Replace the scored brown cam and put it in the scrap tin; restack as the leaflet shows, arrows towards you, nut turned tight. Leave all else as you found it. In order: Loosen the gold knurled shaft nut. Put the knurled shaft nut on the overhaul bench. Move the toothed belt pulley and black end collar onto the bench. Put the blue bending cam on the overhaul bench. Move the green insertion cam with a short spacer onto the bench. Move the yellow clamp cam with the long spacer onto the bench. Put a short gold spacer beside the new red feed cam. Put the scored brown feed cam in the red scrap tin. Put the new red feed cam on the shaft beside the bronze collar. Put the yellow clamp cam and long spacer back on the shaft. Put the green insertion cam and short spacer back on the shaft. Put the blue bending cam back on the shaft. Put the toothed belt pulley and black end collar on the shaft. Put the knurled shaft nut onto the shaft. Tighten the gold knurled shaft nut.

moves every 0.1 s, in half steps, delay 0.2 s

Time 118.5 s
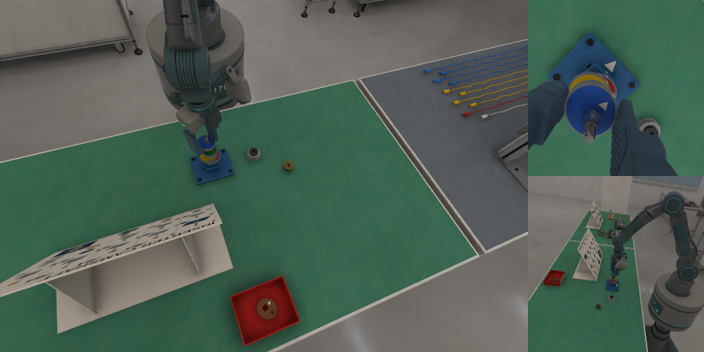C561 R475649365506600507563490577045e461515423

hold
hold
hold
R501490506
R504476507
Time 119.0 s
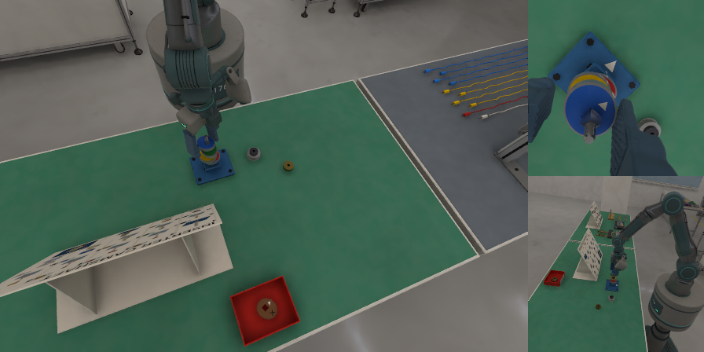C561 R475650365506600508563490577056e461515423

R504452507
R503426505
R509416506500502500500
R524424509500506500500
R553450518500512502500
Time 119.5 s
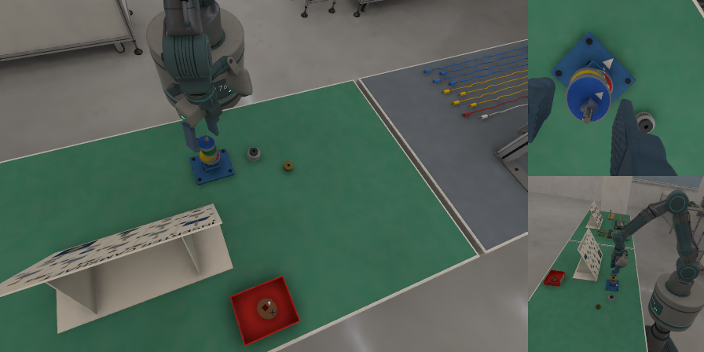C561 R475639366506600507563491577056e460510432

R583480524500520502500
R596516529500528502500
R590544528500532500500
R575568525498532500500
R559586520498530498500
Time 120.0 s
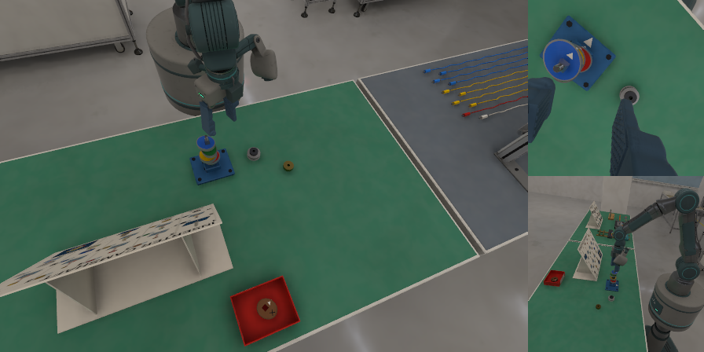C561 R492633370506600506575492566056e467509436

R551596518498528498500
R546600515500528498500
R542598516498528500500
R535596513498524500500
R525580511498516500500
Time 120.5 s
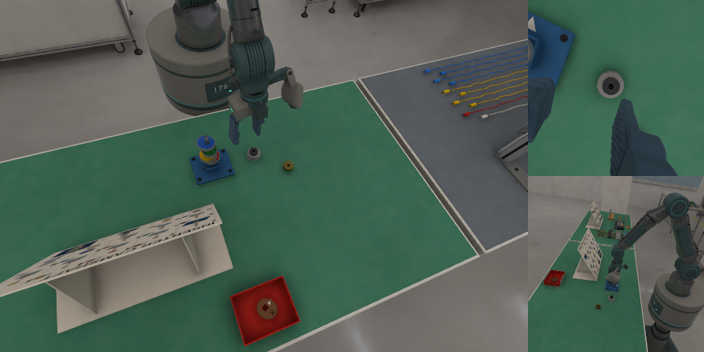C561 R507656374506600504589492545056e478518423

R511560506
R503534504
R498514502
hold
hold
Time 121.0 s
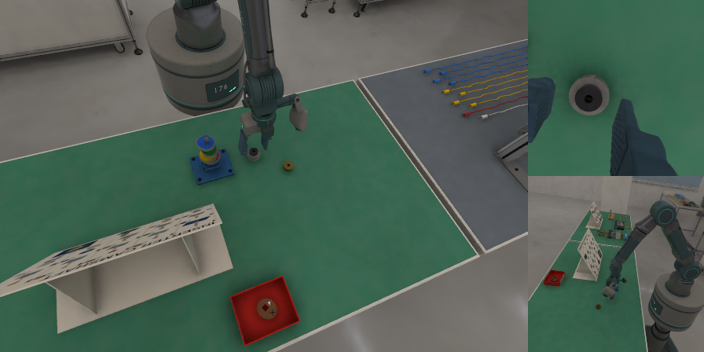C561 R511672375506600503593493536056e485525415

hold
hold
R498524502
R498546500
R496546499
R493524497500502498493
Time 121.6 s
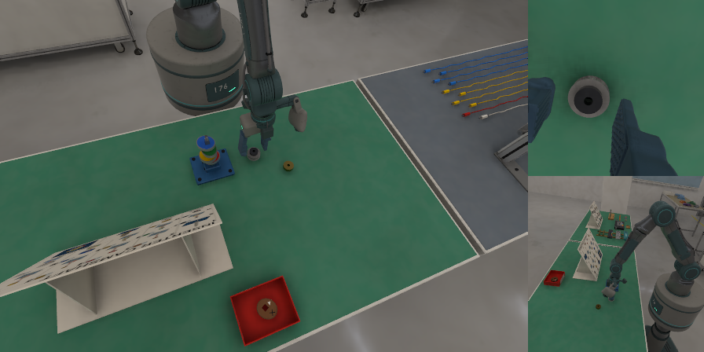C561 R511675375506600503593493536056e486528412

R492506500
hold
hold
R500500502
R500500502500498500460
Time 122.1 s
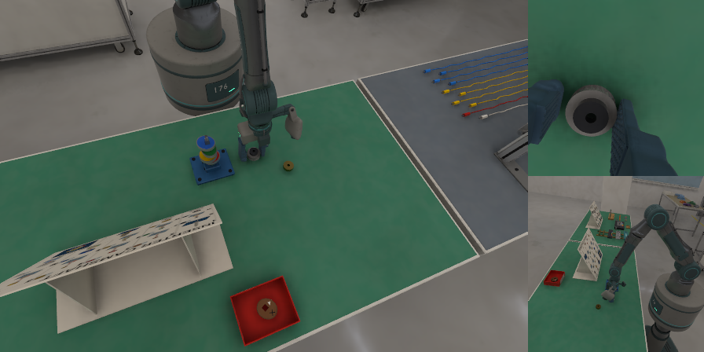C561 R510680375507600503593492535049e486530410

R500498502500498500460
R498496502500500500490
R498496502498502500490
R498490502498500500490
R500476502
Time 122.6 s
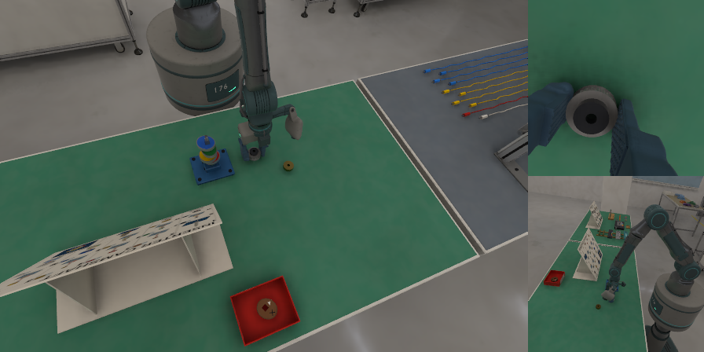C561 R510680375507600503593493536041e486530410

R500450502
R500422502
R498402502
R498392502
R494392499
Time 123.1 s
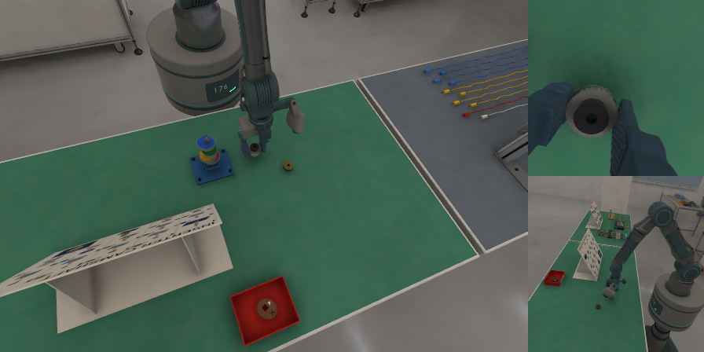C561 R510669375507600502593493536041e482522419

R487392495
R469402488
R447414480
R425438473
R409462466
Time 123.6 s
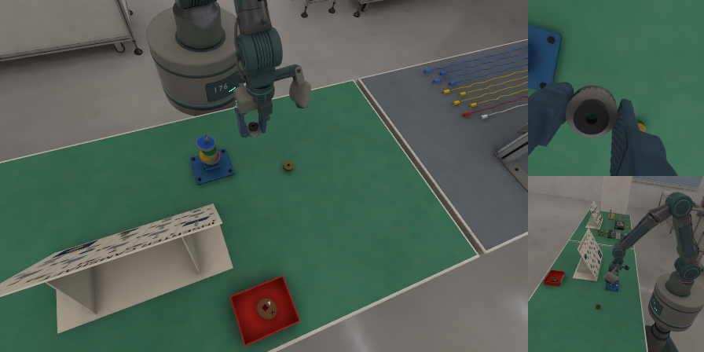C561 R506643373507600502593493536041e472511434

R404482463
R404492461
R418498468500500502500
R438500478
R465500489
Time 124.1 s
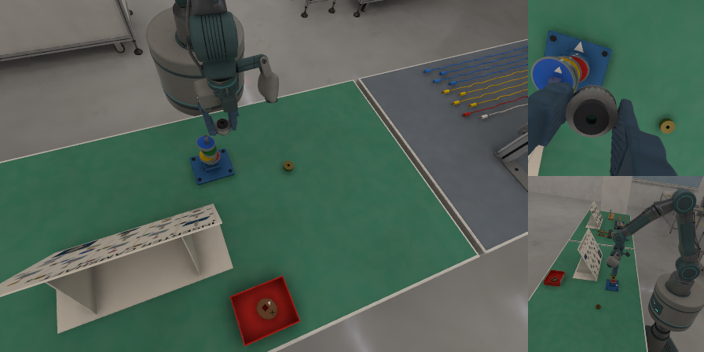C561 R483636364508600502593492536041e462510433

hold
R498498502
hold
hold
R500504502
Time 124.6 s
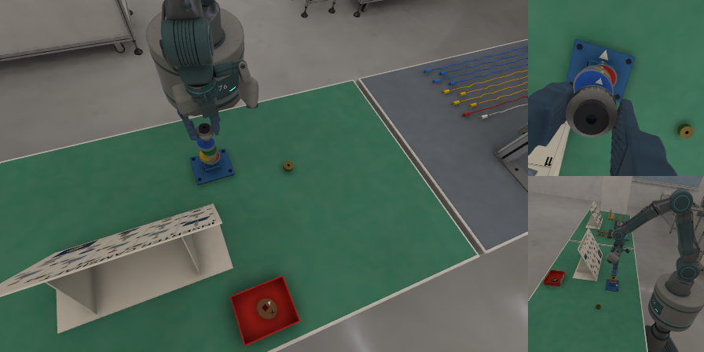C561 R477637362507600503593493536041e461510432

R500512502
R500522502
R500528502
R500530502
R500530502
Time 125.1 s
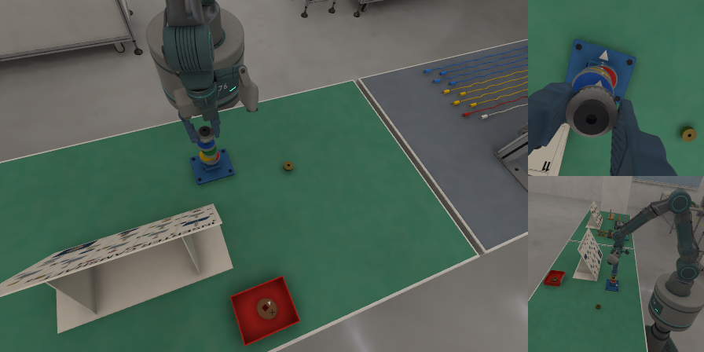C561 R477641362507600503593493536041e461512429

R501526504
R498520502
R500510502
R500502502
hold
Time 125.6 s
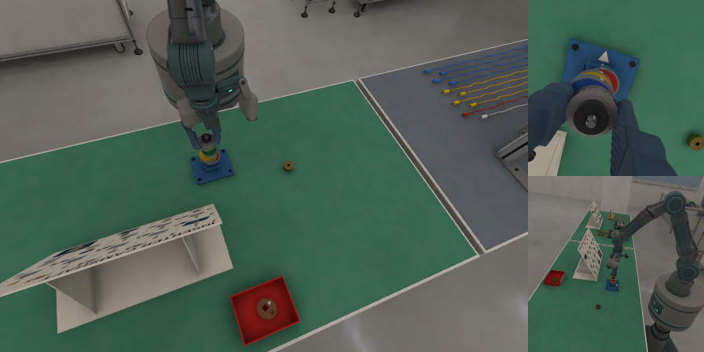C561 R477647362507600503593493536041e462514425

hold
R500500502500502500512
hold
hold
hold
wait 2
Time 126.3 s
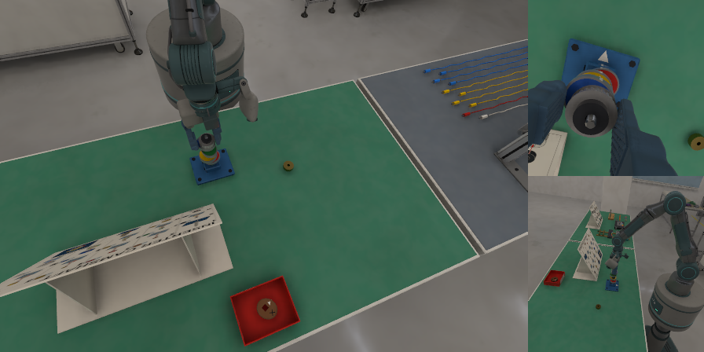C561 R477647362507600503593493535053e462514425

R501492504
R503482505
R505460505500500500494
R505438505
R507426503
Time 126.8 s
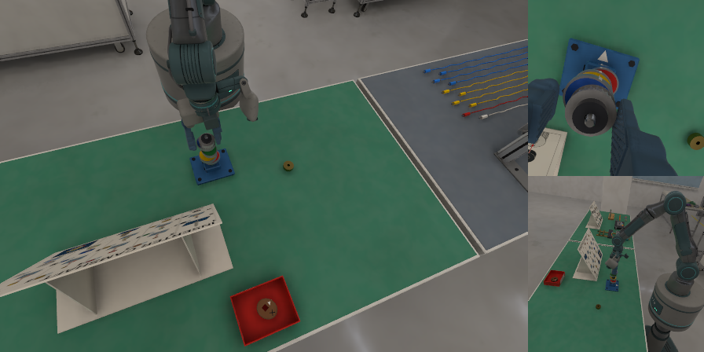C561 R478645362507600503593493535053e462513427

R515430503
R537454503
R564492505498498502500
R587528506
R597552506498500502500
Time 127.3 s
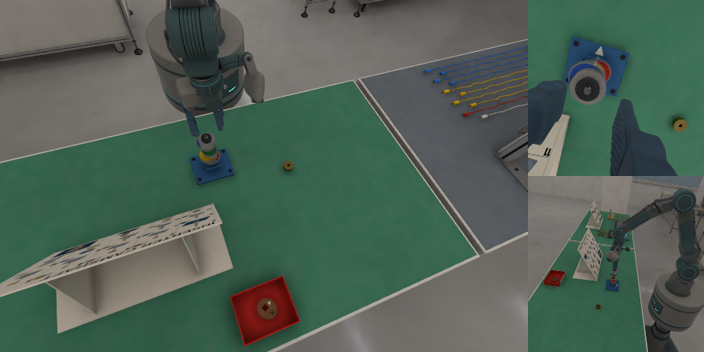C561 R483631362507600502593493535047e463510434

R597560506498500502500
R598564508498500502500
R598566508498500502500
R598566508
R597566506498500500500
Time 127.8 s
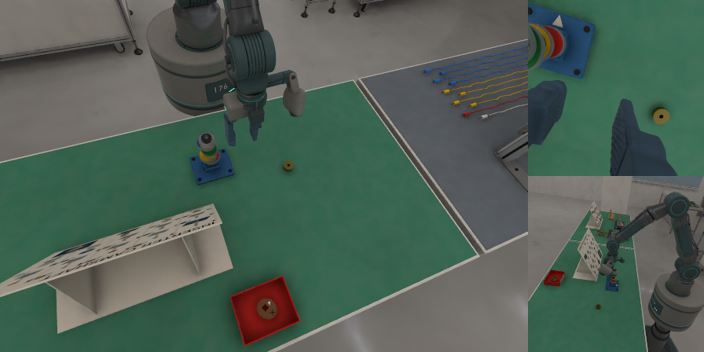C561 R507645363503600502593497536047e477517424

R597566506496500501500
R593570507
R587574506498500500500
R564568505498500500500
R537556503
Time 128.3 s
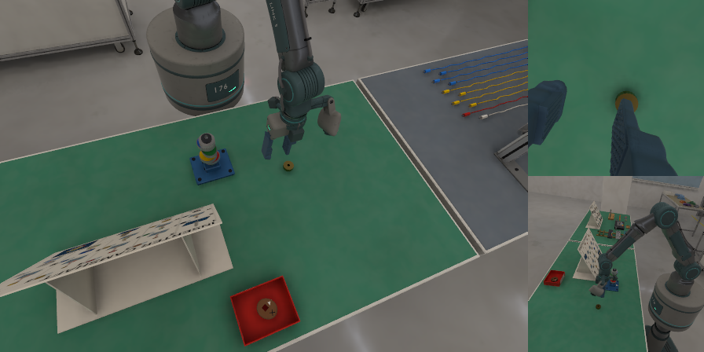C561 R531662364500600501593499536047e495530416

R513536501
R500516500
hold
hold
hold
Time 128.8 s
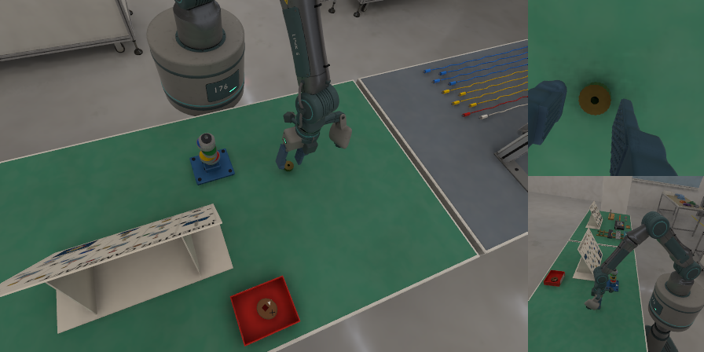C561 R538673364500600500593500536047e500536413

hold
hold
R498498500
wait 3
R498518502
R498536502
R494538499
R491522498500500500493
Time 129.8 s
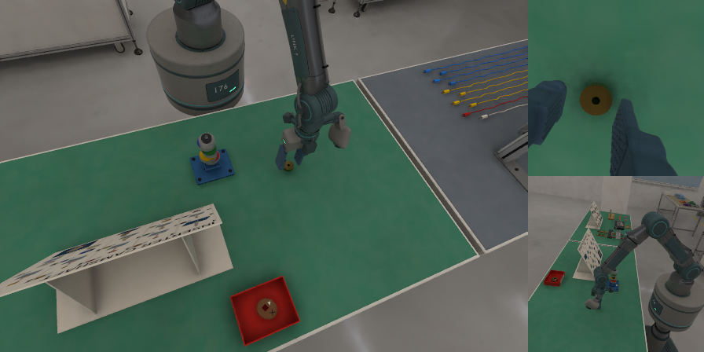C561 R538675364500600500593500536047e502538411

R492508500
R496502501500500500460
R498498500500500500460
R498498500500500500466
hold
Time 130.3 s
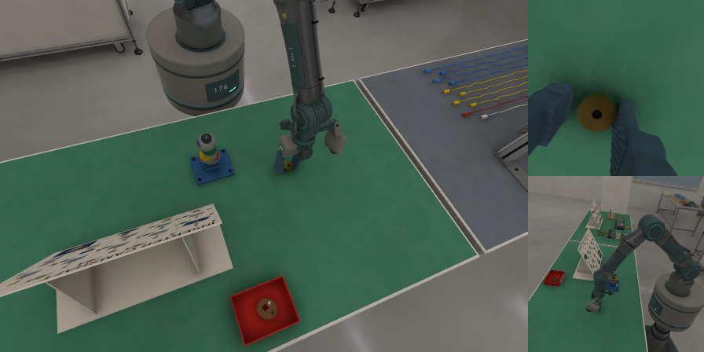C561 R537680364500600500593500536033e502540409

R498494502
R498480502
R498462502
R490438500500494500500
R478424501500480500500
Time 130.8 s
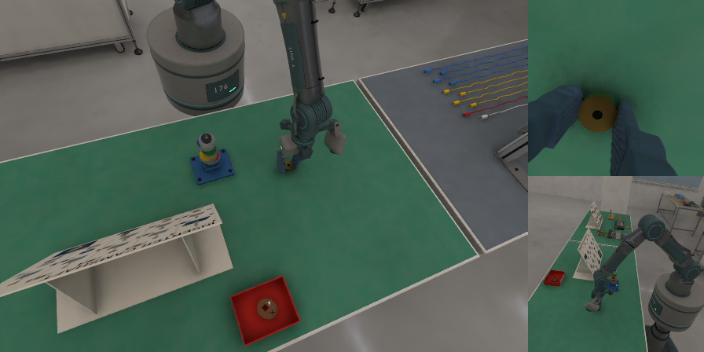C561 R537678364500600500593500536033e501538411

R451422498500444500500
R424430497500410500500
R407432495502392500500
R401432494502388502500
R401430494500386502500
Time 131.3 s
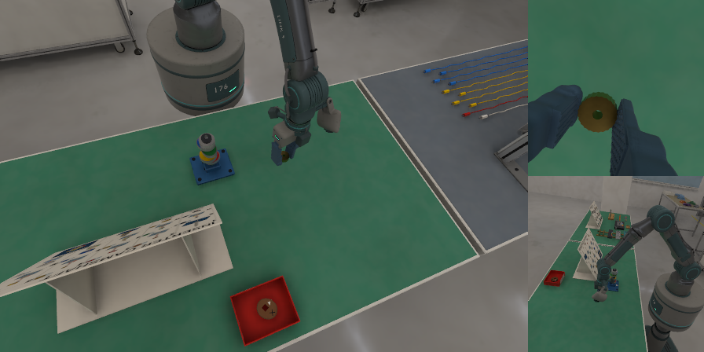C561 R526661363501600499568500573033e488525418

R401432496500386502500
R401430496500388502500
R401432496500386502500
R407436495500384502500
R409442496500386502500
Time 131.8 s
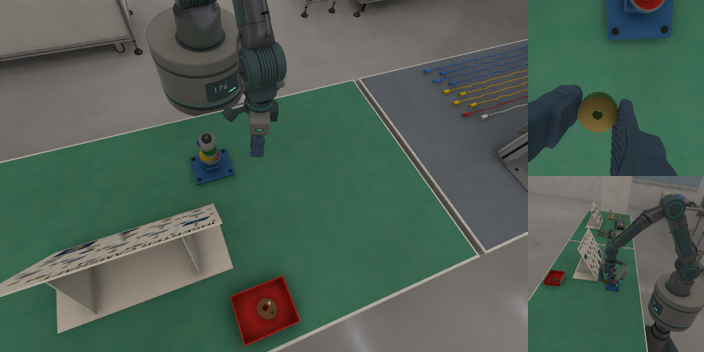C561 R501644362501600500477500597033e472514427

R411450496500396502500
R409460496500406502500
R411478496498412502500
R418496497498418500500
R443516500500446502500
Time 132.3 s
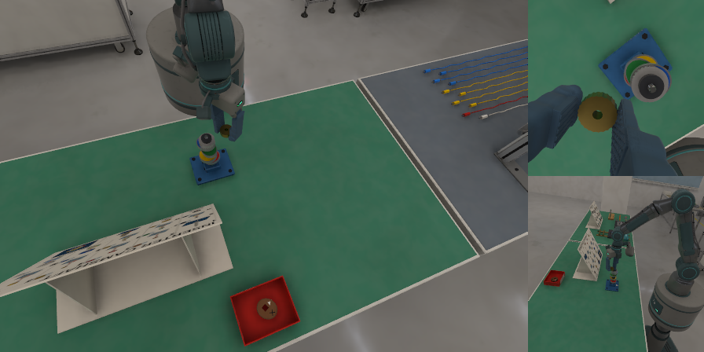C561 R478632361501600500409501541033e461509434

R469526500500478502500
R490522500
hold
hold
R501496504
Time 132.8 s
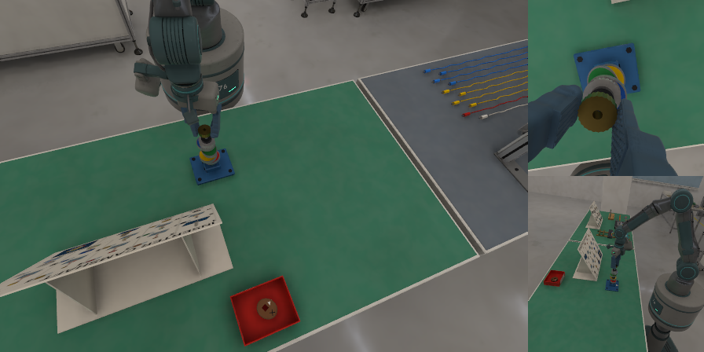C561 R468637360500600501401500510033e459510432

hold
hold
hold
R503496504
hold
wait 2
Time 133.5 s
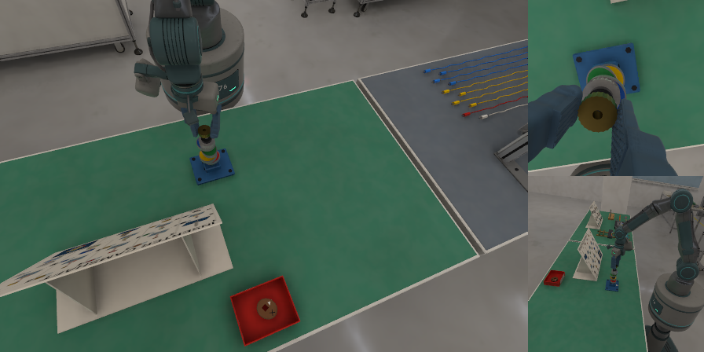C561 R468636360500600500401500511033e459510432

R499504504
R499510504
R501512504
R501512504500508500500
R502506510500548500500
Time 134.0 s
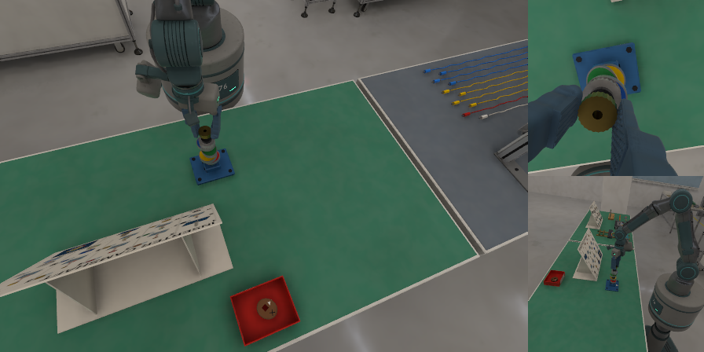C561 R468638360500600500401500511033e459511431

R505502515498596500500
R510500518498622500500
R513500516500628500500
R515500513502628500500
R519500510502628500500
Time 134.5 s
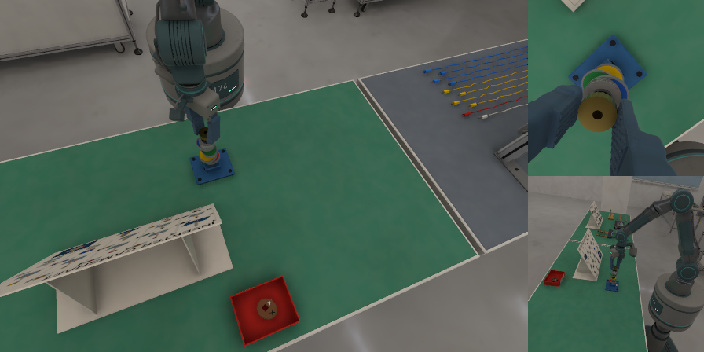C561 R470639363500600499436500577033e460510432

R520500506500628500500
R519500502500628500500
R518500498500628498500
R517500494500628498500
R514500491498630498500
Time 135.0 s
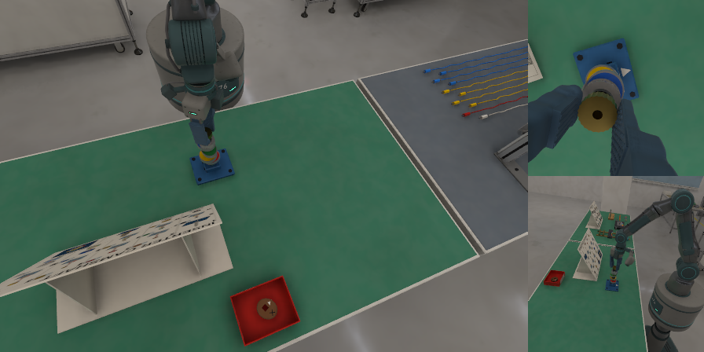C561 R474639364499600500541500591033e461510432

R512500487498630498500
R507500486498628500500
R503500485498628500500
R499500484498628500500
R495500485498628502500
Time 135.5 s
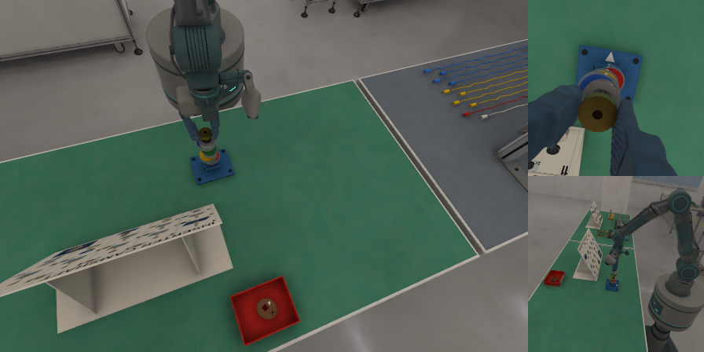C561 R476639360500600501600500503033e462512429

R491500486498628502500
R487500488498630502500
R484500493498630502500
R483500495501628504500
R482500500501628504500
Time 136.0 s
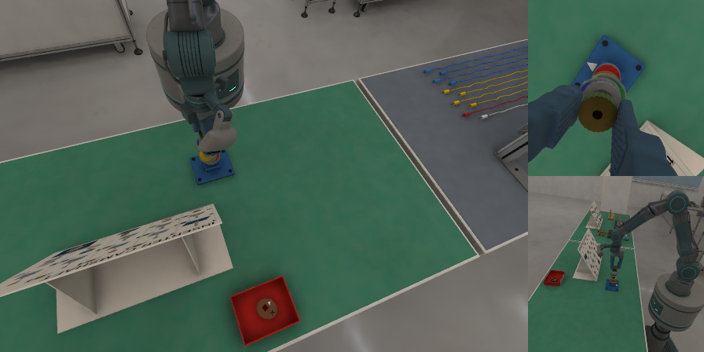C561 R474639356501600500545499411033e461513427

R482500504501628504500
R483500508500628502500
R484500511500628502500
R487500515500630502500
R489500517502622502500
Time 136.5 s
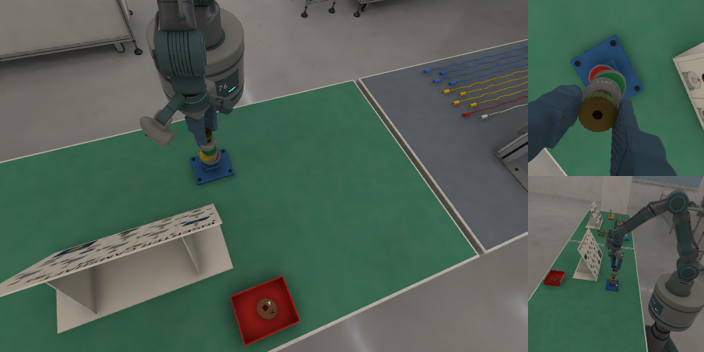C561 R470639357501600499440500420033e460512428

R495500513502578502500
R497500507502532502500
hold
hold
R500500502500500500512
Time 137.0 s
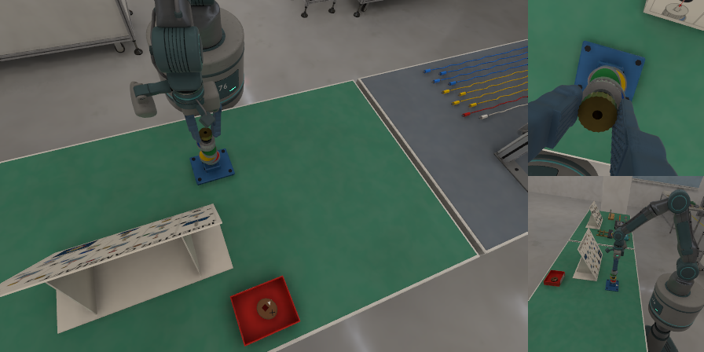C561 R468639359500600500406500467033e459512429

hold
hold
hold
R500498502500490500500
R501498494500448500500
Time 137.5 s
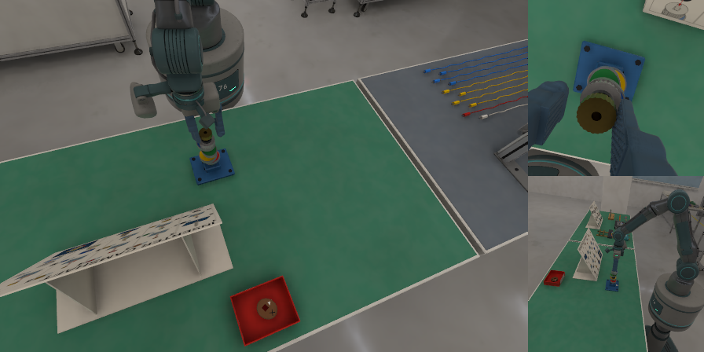C561 R468640358500600500406500467045e459512429

R503498485500404500500
R509498484500378498500
R516498489500372498500
R522498496498370498500
R524498499498372498500
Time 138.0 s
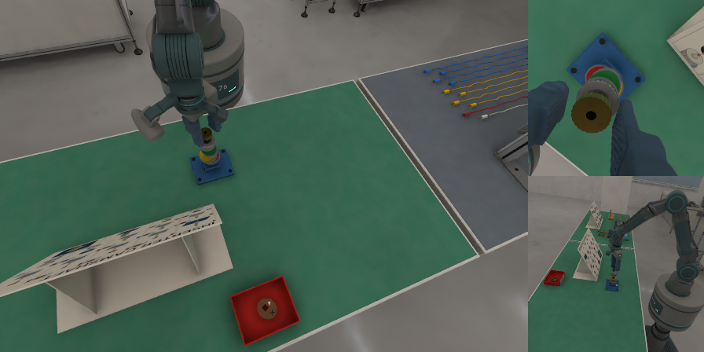C561 R470640355500600501456501410045e460513426

R523498503500372498500
R522498508500372500500
R519498514500372500500
R518498519500372498500
R513498522500372498500
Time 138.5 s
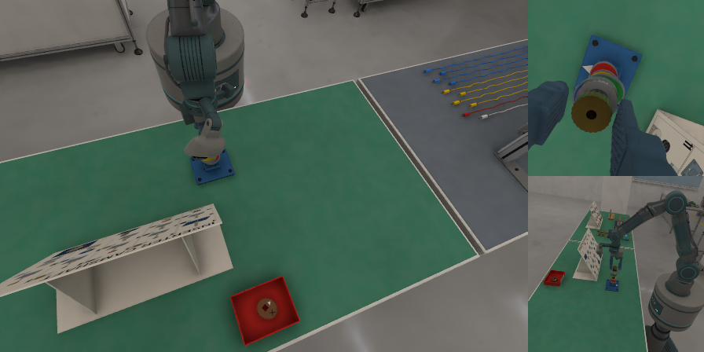C561 R475640356499600500562500422045e463513426

R509498525500372498500
R503498526500372498500
R499498527502372500500
R493498526502372500500
R488498523502372500500
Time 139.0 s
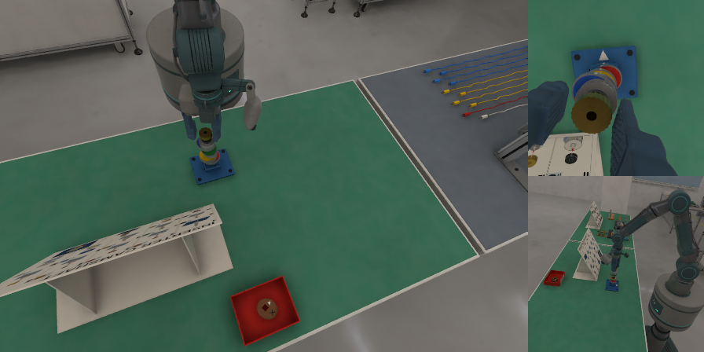C561 R477640361500600499598500522045e463511430

R484498520500372500500
R481498516500372500500
R480500512502372500500
R476500505502372500500
R479498496500370500500
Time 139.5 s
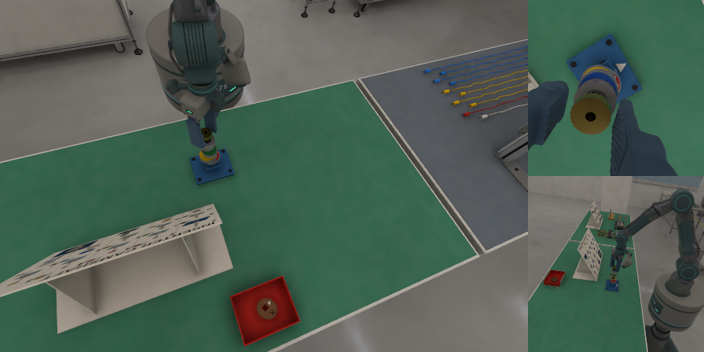C561 R473641365500600500523500597045e461510433

R482498491500378500460
R491498494500422500460
R498498498500468500460
R500498502500496500461
hold
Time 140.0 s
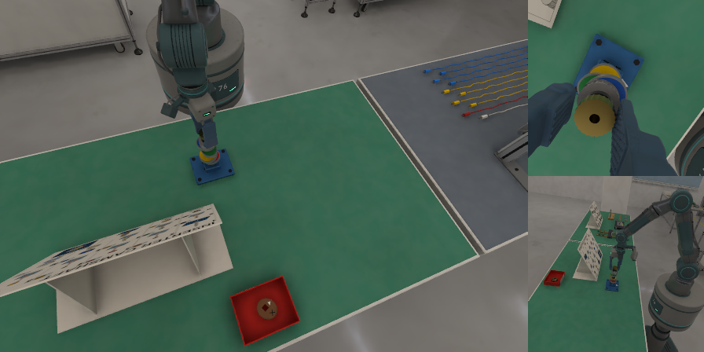C561 R470641363500600500446500584033e460511431

hold
R501496506500508500500
R506498507500550502500
R512498510500596502500
R518498509500624500500
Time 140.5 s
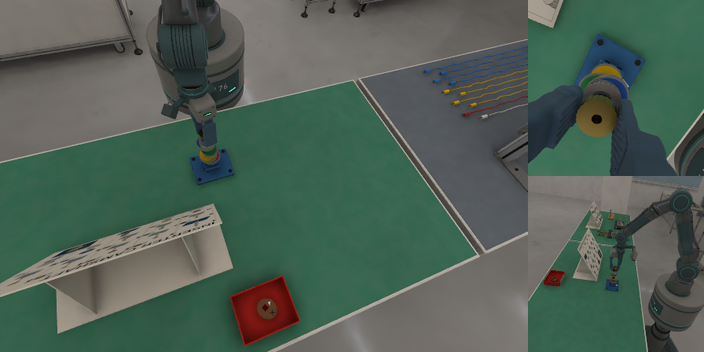C561 R470641364500600500456500590032e460511432

R519498504500628500500
R518498500500628500500
R518498496500628500500
R517498492498628498500
R514498489498630498500
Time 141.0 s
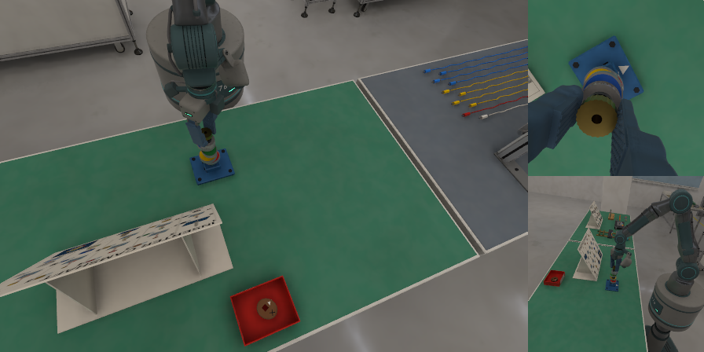C561 R474641363499600501560500580032e462511431

R509498486498630500500
R505498485498628500500
R501498484498628500500
R497498484498628500500
R493498485498628502500
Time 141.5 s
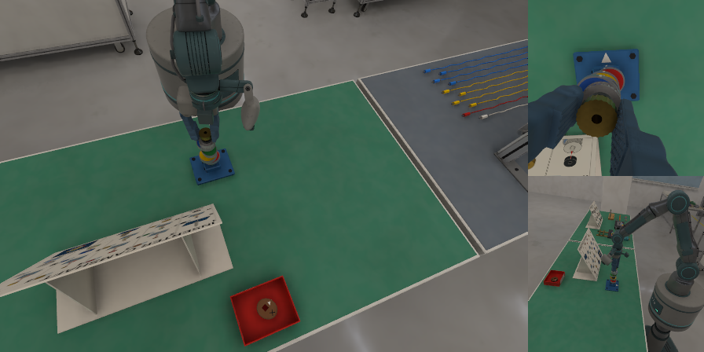C561 R476641359500600501598500480032e463512428

R489498486498628502500
R485498489498628502500
R482498493498628502500
R481498498499628504500
R480498502501628504500
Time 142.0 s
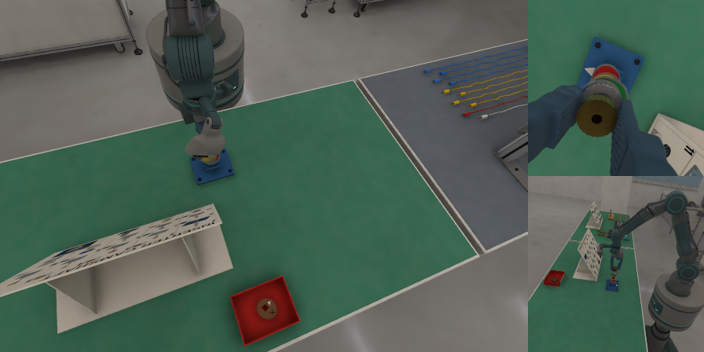C561 R473641356501600500525500403032e461513426

R481498506500628502500
R482496510500628502500
R484498513500628502500
R487496515500620502500
R492496512500578502500
